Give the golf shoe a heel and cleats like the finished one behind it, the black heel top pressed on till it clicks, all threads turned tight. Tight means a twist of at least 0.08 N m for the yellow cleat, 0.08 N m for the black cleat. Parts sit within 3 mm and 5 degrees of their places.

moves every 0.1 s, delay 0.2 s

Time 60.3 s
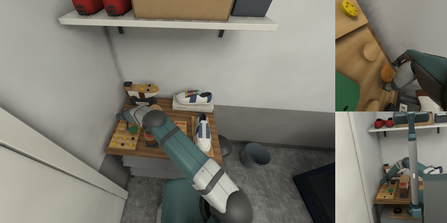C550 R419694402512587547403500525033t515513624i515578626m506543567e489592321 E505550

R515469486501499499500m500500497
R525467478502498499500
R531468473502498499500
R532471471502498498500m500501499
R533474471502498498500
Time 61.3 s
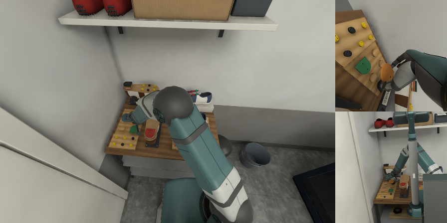C550 R446665377512582555402502518034t515513625i515578626m506544563e505550304 E505550

R536480470502498498500
R537481469502499498500
R537484469501499498500
R535487470501500498500
R528495476
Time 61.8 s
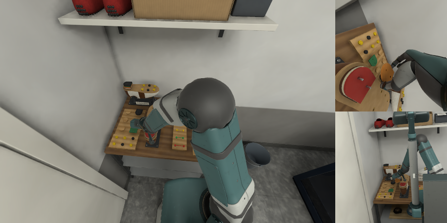C550 R464654360513579559401504516034t515513625i515578626m506544563e519536290 E505550

R520502484
R511504493
R504502498
hold
hold
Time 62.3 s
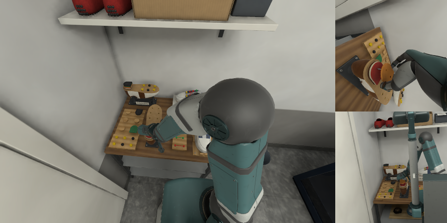C550 R473654352514579560401505516034t515513625i515578626m506544563e524533285 E505550

hold
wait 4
R500505501
R499510501
R499509501499500500500
hold
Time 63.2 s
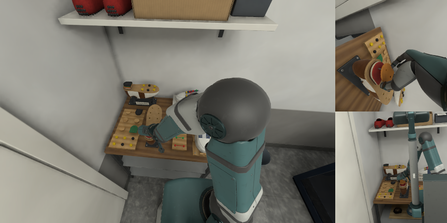C550 R473656352514579560401505516034t515513625i515578626m506544563e523534286 E505550

R501502500500500500500
R501502500
R500503500
hold
R500502500
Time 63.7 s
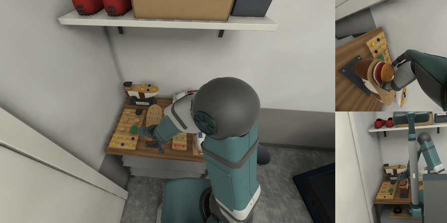C550 R473658352514579559401506516034t515513625i515578626m506544563e522535288 E505550

R500502500
R500503500
R500502500
hold
hold
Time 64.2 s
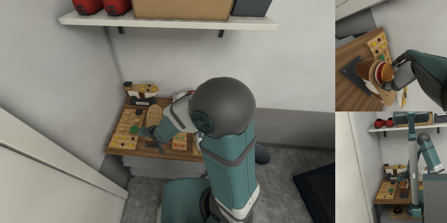C550 R473659352514579559401506516034t515513625i515578626m506544563e521535289 E505550

hold
hold
hold
R500502500
R500503500t501511499i500490499
Rt500504500i500496500
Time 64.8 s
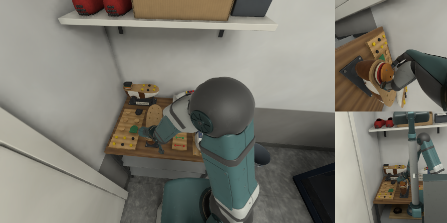C550 R473659352514579559401506516034t515513625i515578626m506544563e520535289 E505550

R500501500t500499500i500501500
Rt500497500i501503500
Rt500495500i500505500
Rt500494500i500508500m500499505
Rt500497500i500505500m500500506
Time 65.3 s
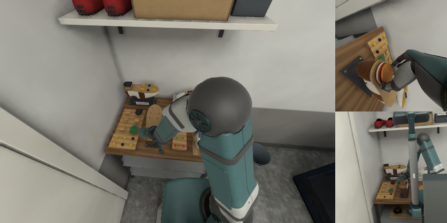C550 R473660352514579559401506516037t515510625i515580626m506544563e520536289 E505550

Rm500500506
Rt500501500m500500506
Rm500500505
hold
Rm500500502
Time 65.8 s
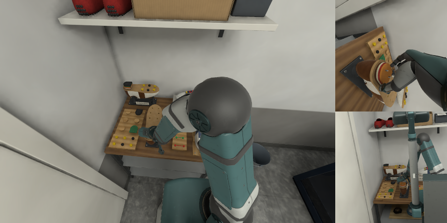C550 R473660352514579559401506516043t515507625i515586626m506544571e520536289 E505550

hold
R500498500t500496500i500504500
R498489502
R493481506
R480486515498501501500
R467497523495503502500
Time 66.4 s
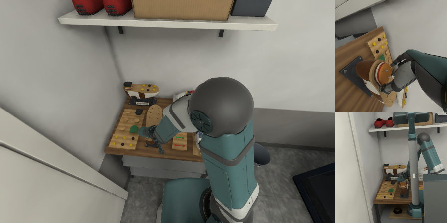C550 R472657353514579559401506516048t515504625i515589626m506544574e522534287 E505550

R461508528494504503500
R461515527494505504500
R464521525493506504500
R466525524493506504500
R468530522493506504500
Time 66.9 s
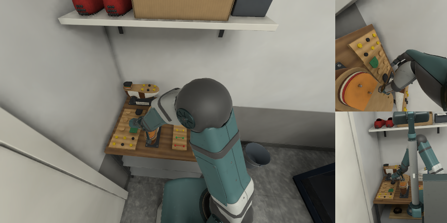C550 R455659366514585550403503522049t515503625i515590626m506544574e511543298 E505550

R471534519494506504500
R476538516495506504500
R482539512496505503500
R489535506
R495526502
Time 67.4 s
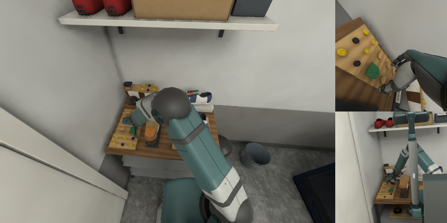C550 R440677376513592538406500533049t515503625i515590626m506544574e499561310 E505550

R498514500
hold
R500501499500500500500
hold
hold
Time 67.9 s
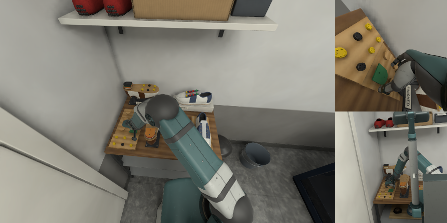C550 R438686377513592537406500534049t515503625i515590626m506544574e496566313 E505550

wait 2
R500507500
R500515500
R500518500
R500516500
R500509500
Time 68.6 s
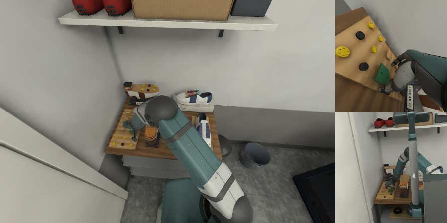C550 R438691377513592536406500534049t515503625i515590626m506544574e494570314 E505550

hold
hold
Rt500504500i500495500
Rt500510500i500489500
Rt500510500i500489500
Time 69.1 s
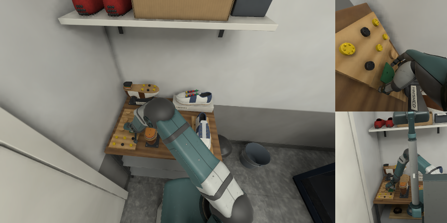C550 R438694377513592537406500534048t515504625i515589626m506544574e494571315 E505550

Rt500510500i500489500
Rt500508500i500495500
Rt500501500
Rt501506499i501492499m500500497
Rt501511499i501487498
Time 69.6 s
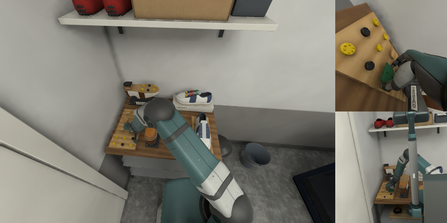C550 R438694377513592537406500534035t515512625i515580626m506544574e494571315 E505550

Rm500500497
Rt500515498i501486498m500500497
Rm500500497
Rm500500497
Rm500500497
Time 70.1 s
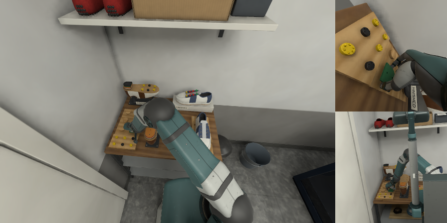C550 R438694377513592537406500534033t516513624i515578625m506544569e494571315 E505550

R500497500
R501485499m500500497
R501471499499501500500
R503462500493507501500m500500497
R504461500486514502500
R505466501481520502500
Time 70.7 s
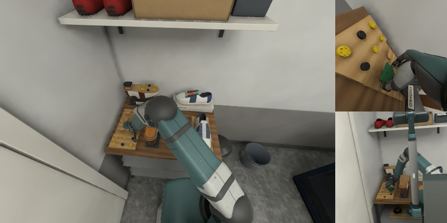C550 R438686377513593535407500535033t516513624i515578625m506544565e497564312 E505550

R506473500478524502500m500501499
R507477500478527501500
R508479500479528500500
R508481500480528499500
R509483499481529498500
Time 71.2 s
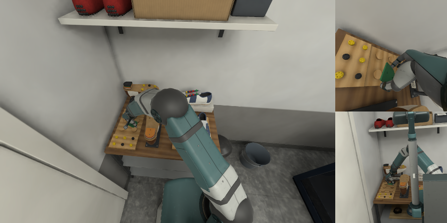C550 R442670375516599493428516568034t515513624i515578625m506545563e502558310 E505550

R510485498482530497500
R511485497483530496500
R511487496484530495500
R512488496485531494500
R513488496486531493500
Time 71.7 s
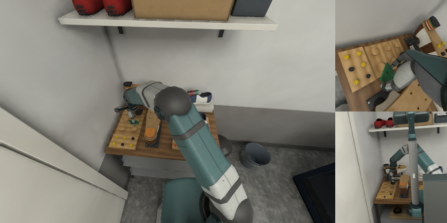C550 R446661372505589455474545585034t515513624i515578625m506545563e503559312 E505550

R513489495487531491500
R513490493487531490500
R514491492489530489500
R515491492490530487500
R515491491490530486500
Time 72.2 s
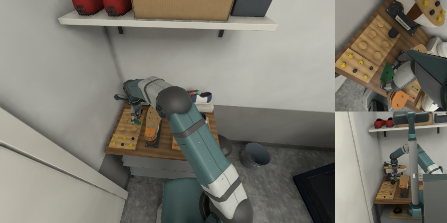C550 R452655369485576437529564571034t515513624i515578625m506545563e504560315 E505550

R515493490491530484500
R515494489492529483500
R516494488493528482500
R516494488494527480500t499514499i502485498
R517496487495527479500
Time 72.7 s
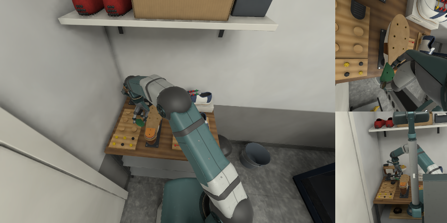C550 R460651363470573438576557530034t515513624i515578625m506545563e504563317 E505550

R518498486496526478500
R519501485497525476500
R519505485497523476500
R516510488498517481500
R511513491499510488500
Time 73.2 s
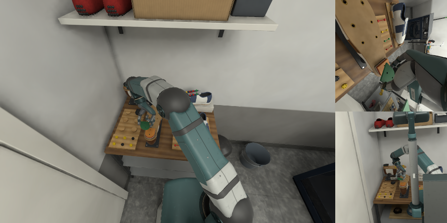C550 R470650357473581447596521484034t514512625i516578626m506545563e504565319 E505550

R506510495500505494500
hold
Rt502514498i501486498
hold
hold
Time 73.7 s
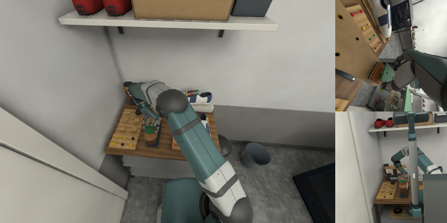C550 R474654354479584450595506470034t514512625i516578626m506545563e503567320 E505550

hold
hold
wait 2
R500505500499500499500
R500509500499501498500
R500508500
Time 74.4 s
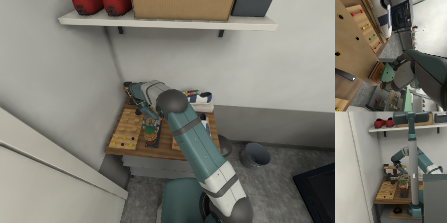C550 R474654354479584450595506470034t515512624i516578626m506545563e503568320 E505550

R500504500
R500502500
R500502500
R500502500
R500502500
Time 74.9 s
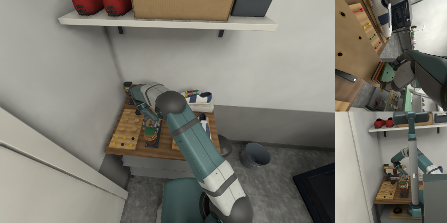C550 R474658354480584449595504469034t515512624i516578626m506545563e502570321 E505550

hold
R500502500
hold
R500502500
R500502500
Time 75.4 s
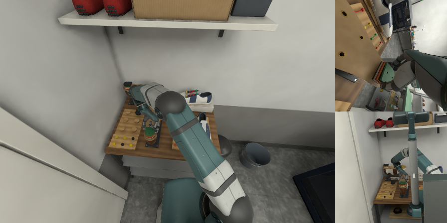C550 R474659354480584449595504469034t515513624i516578626m506545563e502570321 E505550

R500502500
hold
hold
hold
hold
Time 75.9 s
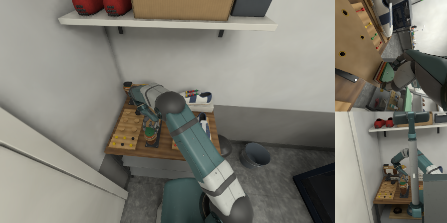C550 R474659354480584449595504469034t515513624i516578625m506545563e502571321 E505550

hold
R501501500t501507499i500493499
Rt500499500i500499500
Rt500498500i500502500
Rt500496500i501504500
Rt500495500i501506500m500499503
Ri500506500m500499506
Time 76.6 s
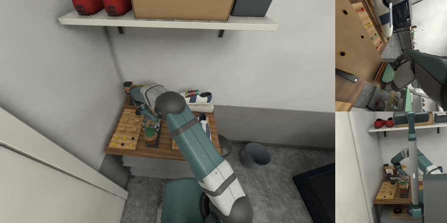C550 R474659353480584449595504469037t515511624i515581625m506545563e502571321 E505550

Rt500499500i500503500
R500500500i499501500m500500506
Rm500500506
Rm500500505
hold
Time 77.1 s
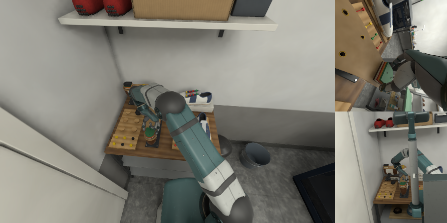C550 R474659354480584449595504469042t515508624i515586625m506544571e502571321 E505550

hold
R499485502t500496500i500504500m500500501
R497472507500500501500
R491474520500497506500
R486484532501492512500
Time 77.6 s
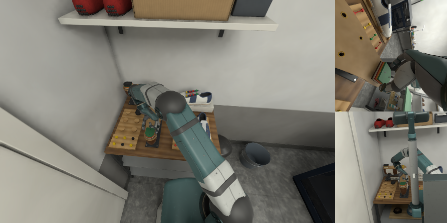C550 R474654355480584449595504470045t515506624i515589626m506543574e503569320 E505550

R485496535501486519500
R487503531502480524500
R488507528504477525500
R489509526505475524500
R489510524506474523500
